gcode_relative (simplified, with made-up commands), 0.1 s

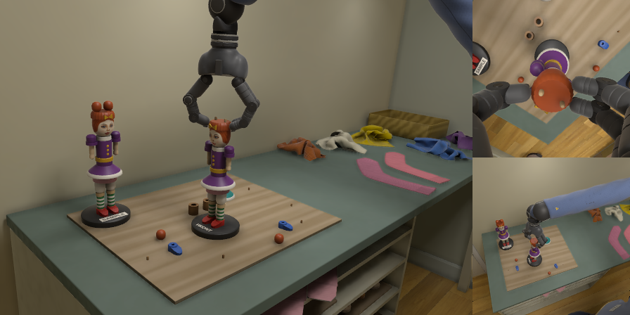R 743 56 267, 0 1 -100, -96 -29 0, 49, tips 0 -37 159, 15 34 161, -15 35 161. Camera 290 885 488, 42 -86 -30, -89 -46 6

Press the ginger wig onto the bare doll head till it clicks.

G91 G1 X0.0 Y0.0 Z0.0 A0.0 B0.0 C0.0 S58.6
M100 (thumb) 0.0 -0.9 1.9
M100 (index) 0.0 0.9 1.5
M100 (middle) 0.0 1.2 1.3
